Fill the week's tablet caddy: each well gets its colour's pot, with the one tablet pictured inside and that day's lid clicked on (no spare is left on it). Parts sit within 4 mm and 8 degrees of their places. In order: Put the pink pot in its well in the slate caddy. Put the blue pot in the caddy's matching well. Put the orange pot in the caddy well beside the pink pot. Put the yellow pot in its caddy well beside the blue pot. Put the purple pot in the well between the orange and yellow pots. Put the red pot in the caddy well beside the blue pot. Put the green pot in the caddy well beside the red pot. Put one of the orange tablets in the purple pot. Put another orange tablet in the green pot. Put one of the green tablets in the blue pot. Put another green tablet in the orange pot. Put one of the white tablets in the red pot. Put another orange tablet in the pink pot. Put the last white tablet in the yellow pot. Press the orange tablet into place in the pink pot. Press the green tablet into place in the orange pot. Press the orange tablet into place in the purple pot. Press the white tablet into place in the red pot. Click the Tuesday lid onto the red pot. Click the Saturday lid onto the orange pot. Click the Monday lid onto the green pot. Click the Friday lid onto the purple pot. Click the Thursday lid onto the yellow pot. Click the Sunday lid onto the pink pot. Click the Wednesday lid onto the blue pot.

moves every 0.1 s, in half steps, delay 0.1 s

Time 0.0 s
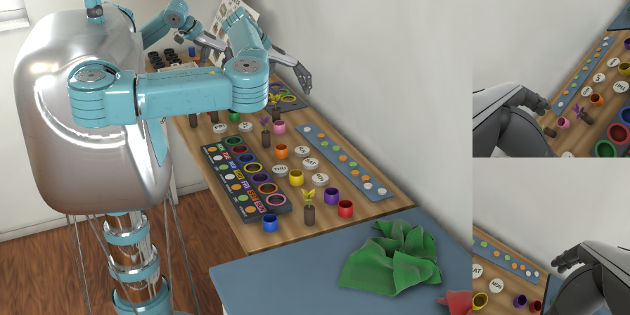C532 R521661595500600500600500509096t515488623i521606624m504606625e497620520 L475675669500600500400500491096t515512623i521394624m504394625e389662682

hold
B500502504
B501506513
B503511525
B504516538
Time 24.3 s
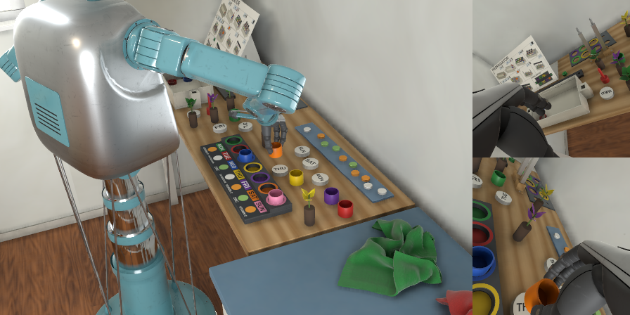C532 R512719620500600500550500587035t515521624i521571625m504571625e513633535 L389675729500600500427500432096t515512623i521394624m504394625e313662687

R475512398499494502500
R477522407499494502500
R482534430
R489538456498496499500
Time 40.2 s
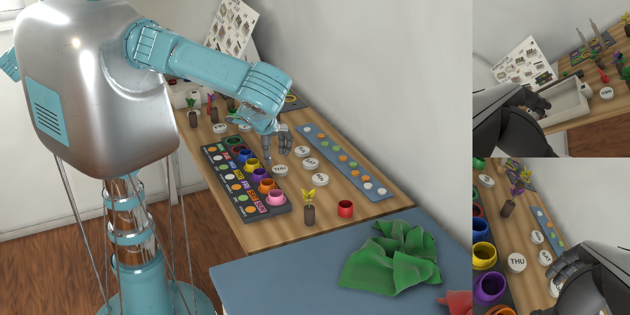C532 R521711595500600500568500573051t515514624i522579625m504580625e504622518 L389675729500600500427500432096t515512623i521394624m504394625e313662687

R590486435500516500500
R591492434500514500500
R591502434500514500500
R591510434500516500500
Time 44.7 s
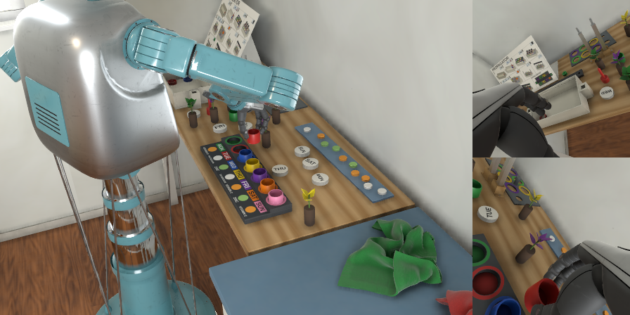C532 R495715645500600500577500564035t515521624i521571625m504572626e516648573 L389675729500600500427500432096t515512623i521394624m504394625e313662687

R455536552500496500500e473536564
R476546528e476530535
R492552509e480524511
R500534500
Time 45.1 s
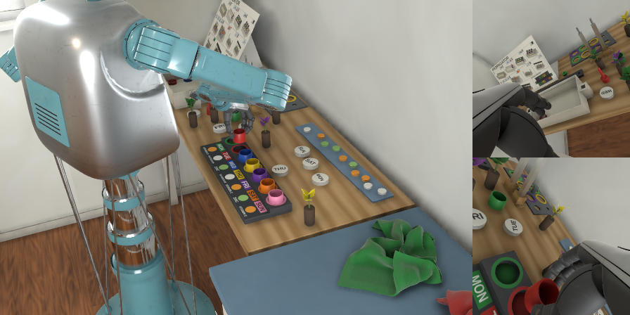C532 R487724654500600499575500566035t515521624i521571625m504572626e511655582 L389675729500600500427500432096t515512623i521394624m504394625e313662687

R501512498
hold
hold
hold
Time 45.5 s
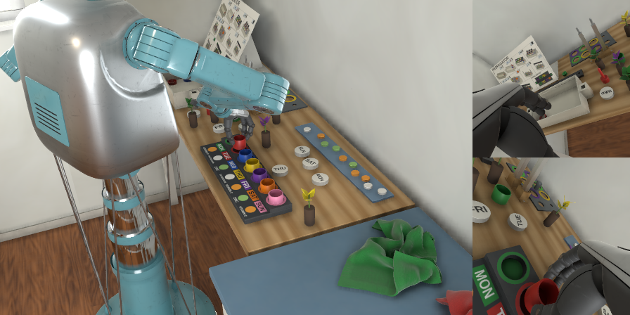C532 R487727654500600500575500566035t515521624i521571625m504572626e510656582 L389675729500600500427500432096t515512623i521394624m504394625e313661686

hold
hold
R502498501
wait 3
R498502499
R498506499
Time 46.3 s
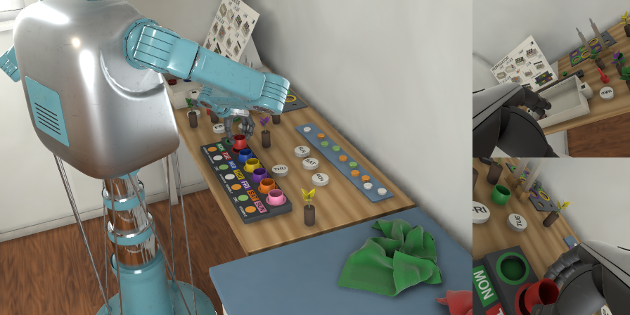C532 R487727654500600500575500566035t515521624i521571625m504572626e510656582 L389675729500600500427500432096t515512623i521394624m504394625e313661687

R498510499
R498510499
R498510499
R498512499
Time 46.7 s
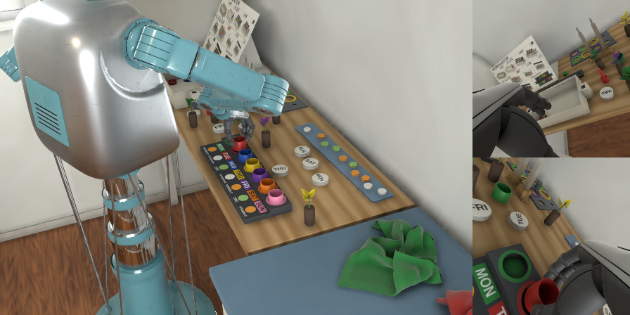C532 R487729654500600500575500566035t515521624i521571625m504572626e510657581 L389675729500600500427500432096t515512623i521394624m504394625e313661687

R500512500
R500512500
R500512500
hold
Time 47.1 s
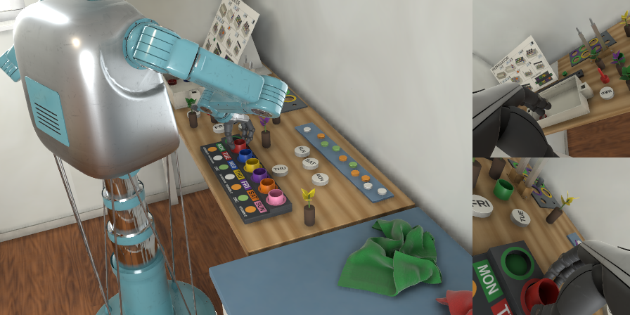C532 R487731654500600500575500566035t515521624i521571625m504572626e509658581 L389675729500600500427500432096t515512623i521394624m504394625e313661687

hold
hold
R499502502t500506499i500496499m501498499
Rt500501500i500499500m500499500
R500502500t500499500i500501500m500501500
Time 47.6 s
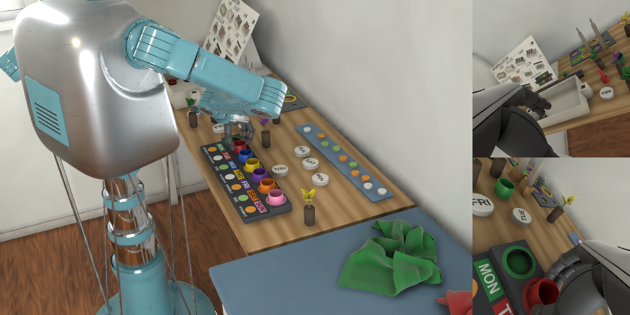C532 R487732654500600500575500566036t515521624i522571625m504572625e509658582 L389675729500600500427500432096t515512623i521394624m504394625e313661687

Rt500499500i500502500m500502500
Rt500498500i500503500m500503500
R500496500t500498500i500503500m500503500 L504500501t500498501i500502501m500503500
R500474500t500496500i500505500m500504500 L530502499t500492501i500508501m500508500
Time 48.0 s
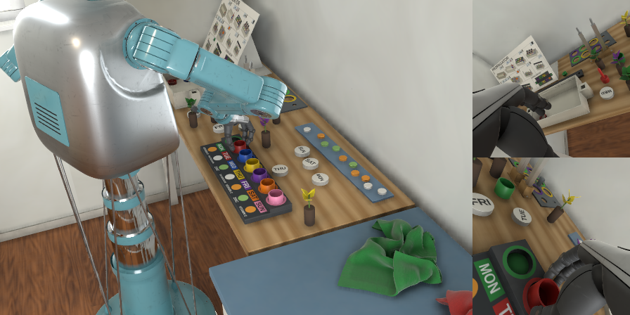C532 R487732654500600500575500566041t515519624i522574625m504575626e509658581 L389675729500600500427500432096t515512623i521395624m504394625e313661687

R503448499500502500500t500497500e517476500 L558502496502498501500t500489501i500511501m500512500
R511428495e526464494 L581502492503498502500t500488500i500513500m500512500
R520416489e529456486 L594506489505498503500t500488500i500511500m500512500
R530412481e531452473 L600508488505498503500t500488500i500511500m500512500e585494582
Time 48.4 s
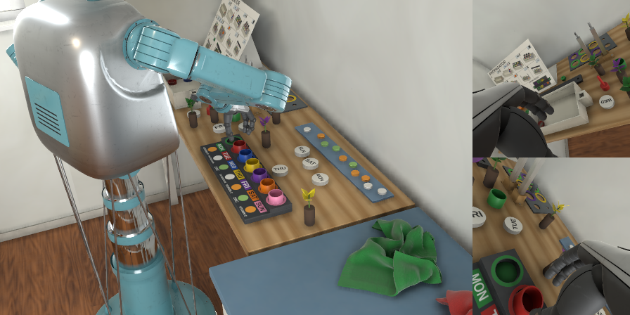C532 R489717653500600500576500565047t515516624i522578625m504578626e513651580 L405676727498600502428500431074t515498624i521410625m504408625e322657703

R540414474500502500500e529448461 L603510490503498502500t500496500i500505500m500508500e612526559
R551422467e528444449 L609514489503498502500t500486500i500508500m500503500e628544536
R562430462 L610518488505498503500t500497500i500502500m500502500
R571438456500502500500 L611520486505498503500t500496500i500504500m500504500
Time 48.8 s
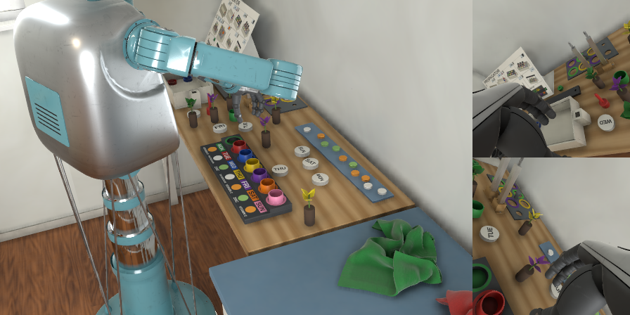C532 R499700646500600500576500565047t515516624i522578625m504578626e519640569 L427679725495600505430500429054t515486624i521418626m504416625e348664712

R576446452 L611524486505498503500t501489499i500509499m500507499
R580454450 L608528487505498503500t500501500i500501500m500501500
R583460450 L604534489503498502500t500501500i500499500m500501500
R585466446500502500500 L603540490503498502500m500499500
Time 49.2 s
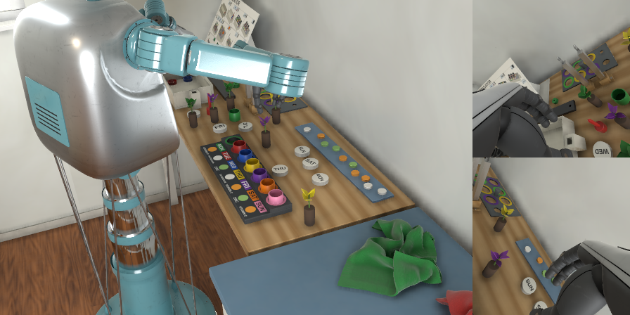C532 R516690636500600500577500564047t515516624i522578625m504578626e520630550 L450685723491599508431500428049t516484624i521421625m504420625e372668710

R586472445e482462430 L602548489505498503500
R588478446498502499500e481468439 L597556489505498503500
R588482446500502500500e479472445 L591564491503498502500
R588486446500502500500 L581576492503498502500
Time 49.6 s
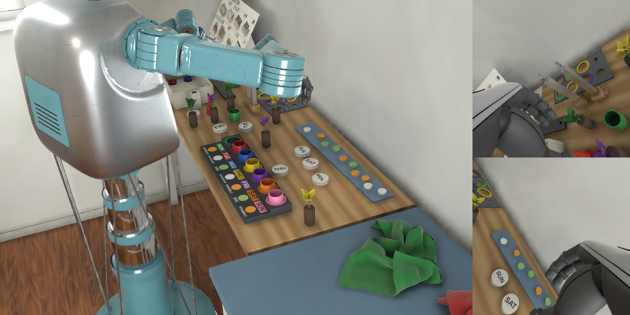C532 R535685624500600500578500563047t515516624i522578625m504578626e516623536 L471696721488599511432499426051t515486624i521420625m504420625e390669703

R588488446500502500500 L571586492503498502500
R577492451 L552598494503498502500
R561494460500502500500 L536606498503498502500
R539498475 L517600500
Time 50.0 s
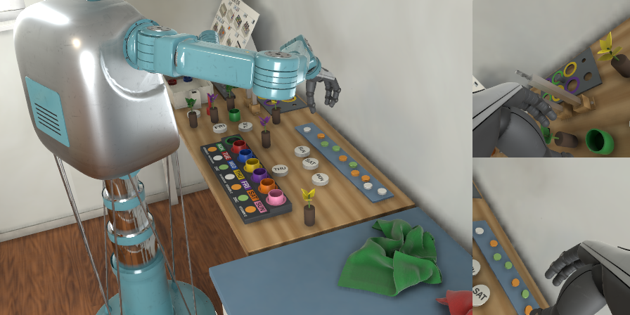C532 R551683613500600500579500562047t515516624i522578625m504578626e512620529 L484716720484598514434500425051t515486624i521420625m504420625e401670695

L504584501
L497554501
L497524498
R500500500
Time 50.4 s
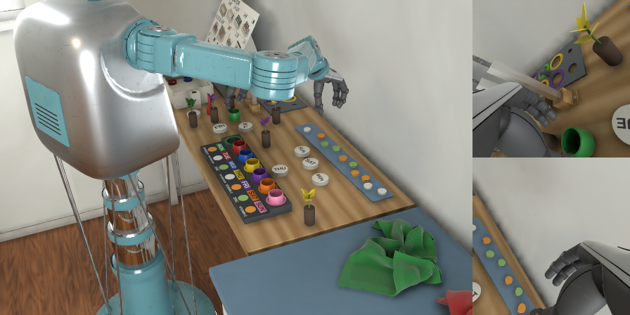C532 R553683612500600500579500562047t515516624i522578625m504578626e512620529 L484727719485598513434500425051t515486624i521420625m504420625e402671691

L499502502500500500500
L499500502
hold
L500514500
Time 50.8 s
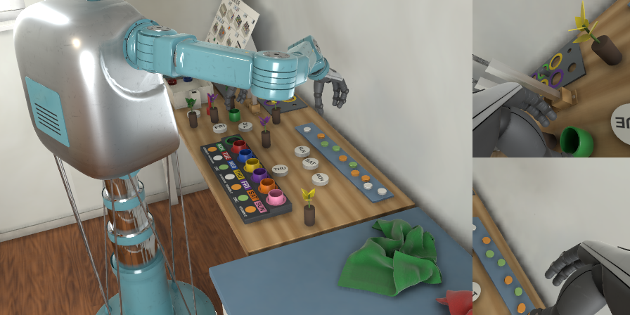C532 R553683612500600500579500562047t515516624i522578625m504578626e512620529 L484727719485598514434500425051t515486624i521420625m504420625e402671691

L499536502t500498500i500501500m500501500
L500542500t500494500i500505500m500504500
L500534500
L500520500i500505500m500504500
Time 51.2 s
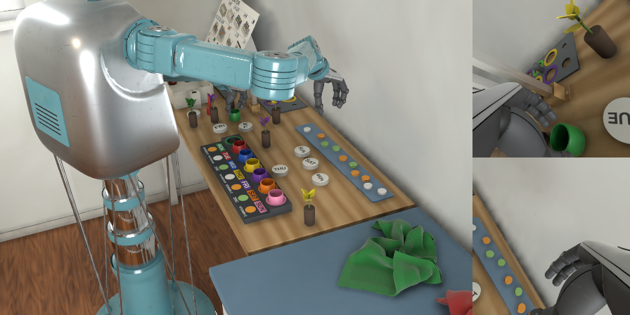C532 R553683612500600500579500562047t515516624i522578625m504578626e512620529 L484735720484598513434500425044t516482624i521423625m504423625e404672689

Lt500496500i500505500m500504500
Lt500496500i500505500m500504500
Li500505500m500504500
Lt500501500i500499500m500504501
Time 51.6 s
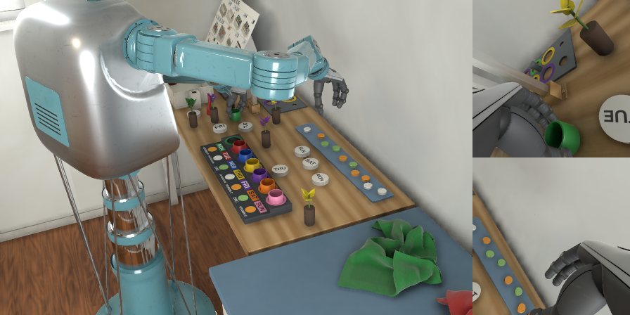C532 R553683612500600500579500562047t515516624i522578625m504578626e512620529 L484736720485598514434500425038t515480625i521427626m504427625e404672689

Li500499500m500504501e501496506
L499484497500502500500t500498500i500502500m500499500
L499462494502504501500t500493499i500505499m500500499
L500446478500508500500t500492499i500505499
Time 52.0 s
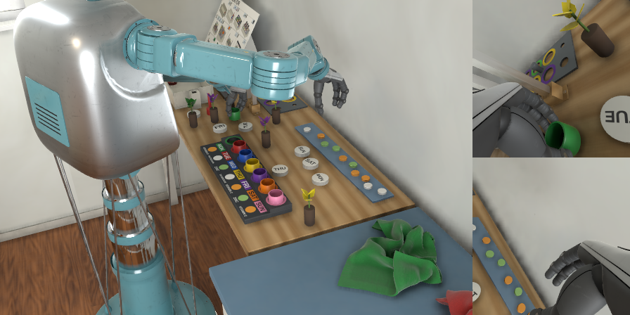C532 R553683612500600500579500562047t515516624i522578625m504578626e512620529 L484732719485598514433500426037t515480625i521428626m504428625e402672691

L500442457500512500500
L499450434500516500500
L497462416500518500500t501492498i500506499m500502499
L497472406500518500500t501491498
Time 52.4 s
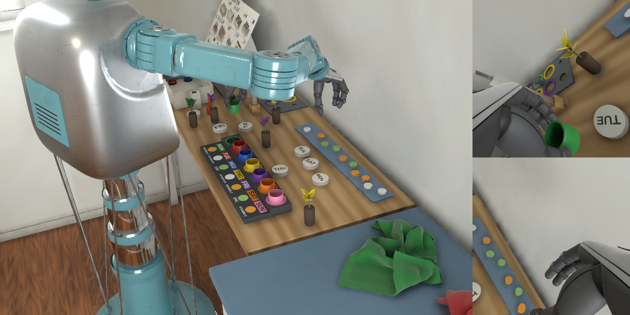C532 R553683612500600500579500562047t515516624i522578625m504578626e512620529 L484721706487598516425501434036t515479624i521428625m504428625e398674690

L497482401499518502500i499507499e498512482
L498492400499518502500t501491499m500503500e503510478
L498502400500518500500t501490499i499508499
L499512402500518500500
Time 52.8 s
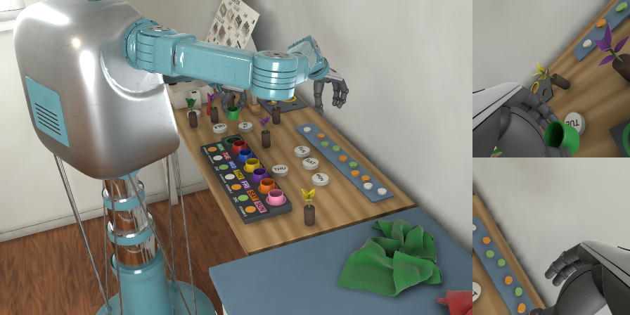C532 R553683612500600500579500562047t515516624i522578625m504578626e512620529 L483719685489598518417501445036t515479624i521428626m504428625e398677685

L498520407499518502500
L497530426499516502500
L498538450500514500500
L500528476
